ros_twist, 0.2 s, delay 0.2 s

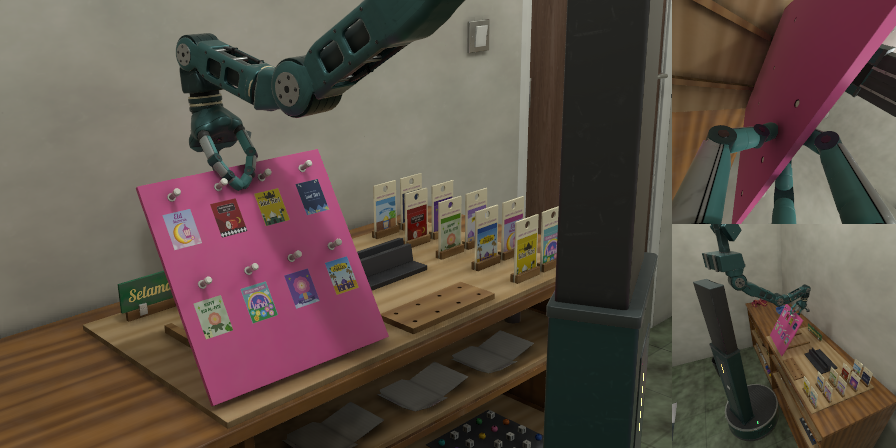R 498 -107 310, -62 39 -69, -58 36 73, 1, tips 0 -15 148, 4 2 150, -5 3 151. Base. Camera -239 1091 676, 40 -86 -30, -91 -41 -4

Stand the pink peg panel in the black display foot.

twist: {linear: {x: 0.021, y: 0.033, z: 0.027}, angular: {x: -0.02, y: -0.04, z: 0.05}}
gripper: {position: 0.057}
thumb: {thumb_x: 0.000, thumb_y: 0.000, thumb_z: 0.000}
index: {index_x: 0.000, index_y: 0.000, index_z: 0.000}
middle: {middle_x: 0.000, middle_y: 0.000, middle_z: 0.000}
cmd_vel: {linear: {x: 0.000, y: 0.000}, angular: {z: 0.00}}
